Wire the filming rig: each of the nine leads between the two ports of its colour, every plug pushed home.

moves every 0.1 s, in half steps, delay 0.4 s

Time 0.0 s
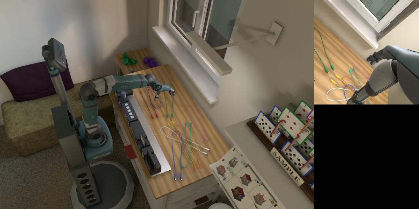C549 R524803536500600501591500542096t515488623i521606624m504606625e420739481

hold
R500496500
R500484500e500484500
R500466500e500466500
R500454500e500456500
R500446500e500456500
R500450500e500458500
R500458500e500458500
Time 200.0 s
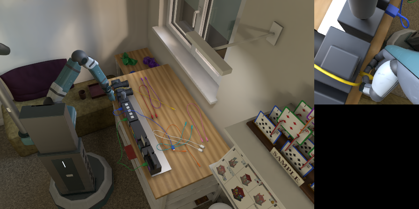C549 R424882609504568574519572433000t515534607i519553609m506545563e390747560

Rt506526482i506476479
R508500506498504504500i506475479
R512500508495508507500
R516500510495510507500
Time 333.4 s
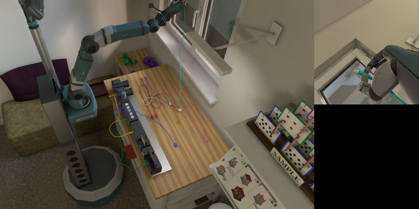C549 R544651585545460580570461441000t518534607i519553609m506545563e419700531

hold
hold
hold
hold
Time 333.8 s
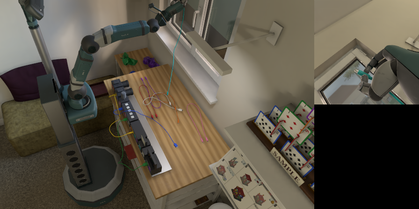C549 R544651585545460580570461441000t518534607i519553609m506545563e419700531

hold
hold
hold
hold
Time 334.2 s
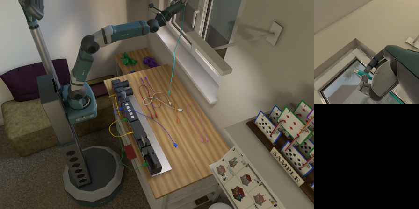C549 R544651585545460580570461441000t518534607i519553609m506545563e419700531

hold
hold
hold
hold
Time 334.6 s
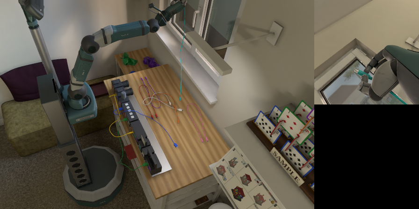C549 R544651585545460580570461441000t518534607i519553609m506545563e419700531

hold
hold
hold
hold
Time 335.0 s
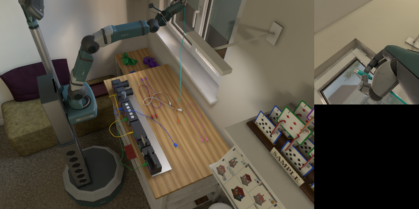C549 R544651585545460580570461441000t518534607i519553609m506545563e419700531

hold
hold
hold
hold
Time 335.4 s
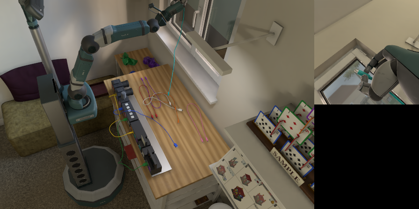C549 R544651585545460580570461441000t518534607i519553609m506545563e419700531

R505508490500502500500t500510495i503485487
R513520481498504501500
R522536467498506504500t500509495i503486488
R530548455498508507500t500508496
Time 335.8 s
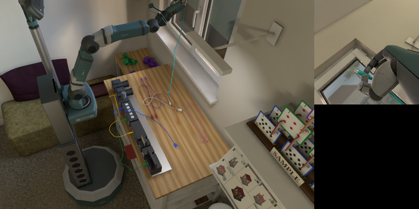C549 R544651585545460580570461441000t518534607i519553609m506545563e419700531

R533556447497510508500i503486489
R536558444497512508500t499504498i502489492
R536558444498510510500t500501499i502492495
R538560443498510510500
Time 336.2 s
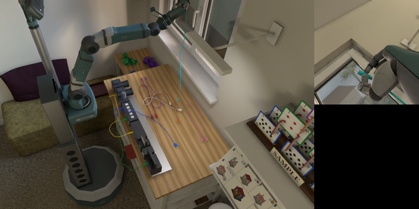C549 R547657580549462578569462438000t518534607i519553608m506545563e420700530

R538560443498510510500i500492494
R535560443498510510500i498493494
R531564441498510510500
R524570439498510510500
